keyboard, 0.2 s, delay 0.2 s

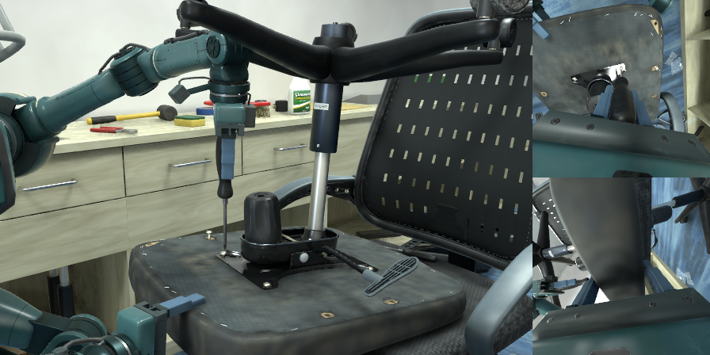R -108 380 686, 61 9 79, -8 100 -5, 73. L -70 184 883, -5 99 12, -12 -13 98, 30. Camera 988, 0 22 98, 100 1 0

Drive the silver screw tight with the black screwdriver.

R> x10 L> a1 w1 i1 q24 l3 x29
